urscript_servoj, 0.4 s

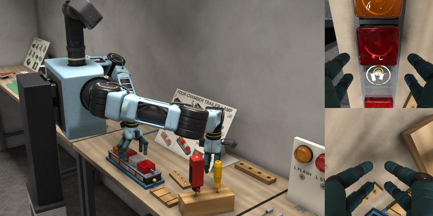R joints 79 50 -97 95 -99 75 -1, 489 -234 966, 0 0 -100, -67 -74 0, 16, tips 19 -16 131, 19 16 131, -19 16 131, -19 -16 131. L joints 86 31 -117 128 -112 69 110, 287 76 943, 0 0 -100, 99 15 0, 86, tips 18 51 132, 19 -51 131, -19 -51 131, -19 51 131. Torso joints 820. Base. Camera -277 -1294 1666, 44 84 -33, 89 -46 -1
servoj([1.3854, 0.8730, -1.6992, 1.6598, -1.7207, 1.3086, -0.0186]) # right
rq_move(218) # right
set_thumb([0.019, -0.016, 0.131]) # right
set_index([0.019, 0.016, 0.131]) # right
set_middle([-0.019, 0.016, 0.131]) # right
set_ring([-0.019, -0.016, 0.131]) # right
servoj([1.5083, 0.5490, -2.0505, 2.2423, -1.9500, 1.2095, 1.9216]) # left
rq_move(59) # left
set_thumb([0.018, 0.051, 0.132]) # left
set_index([0.019, -0.051, 0.131]) # left
set_middle([-0.019, -0.051, 0.131]) # left
set_ring([-0.019, 0.051, 0.131]) # left
set_torso([0.820])
set_base([0.000, 0.000, 0.0000])

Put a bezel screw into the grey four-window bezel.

servoj([1.3847, 0.8717, -1.6993, 1.6568, -1.7204, 1.3081, -0.0202]) # right
servoj([1.5267, 0.4131, -1.9223, 2.0407, -1.7825, 1.2592, 2.0784]) # left
rq_move(137) # left
set_thumb([0.018, 0.032, 0.131]) # left
set_index([0.019, -0.033, 0.131]) # left
set_middle([-0.019, -0.031, 0.131]) # left
set_ring([-0.019, 0.033, 0.132]) # left
set_base([0.000, 0.000, -0.0002])
